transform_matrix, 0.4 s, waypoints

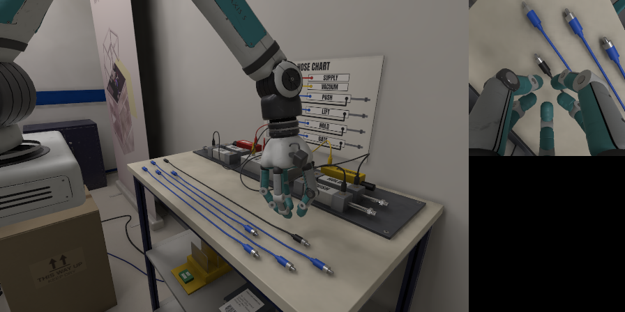R 504 -266 67, 0 -20 -98, 0 98 -20, 27, tips 0 -22 147, 21 -7 146, 13 18 146, -13 17 146, -21 -7 146. Base. Camera 130 -552 324, 59 75 -30, 79 -62 -1
matrix: -1.000 -0.003 -0.001 0.504 -0.002 0.979 -0.202 -0.266 0.002 -0.202 -0.979 0.067; gripper: 0.027; thumb: 0.000 -0.022 0.147; index: 0.021 -0.007 0.146; middle: 0.013 0.018 0.146; ring: -0.013 0.017 0.146; little: -0.021 -0.007 0.146
base: 0.000 0.000 0.000

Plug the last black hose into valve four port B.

matrix: -1.000 -0.007 0.000 0.500 -0.007 0.979 -0.203 -0.287 0.002 -0.203 -0.979 0.025; gripper: 0.028; thumb: 0.000 -0.022 0.146; index: 0.021 -0.006 0.146; middle: 0.013 0.019 0.146; ring: -0.013 0.018 0.146
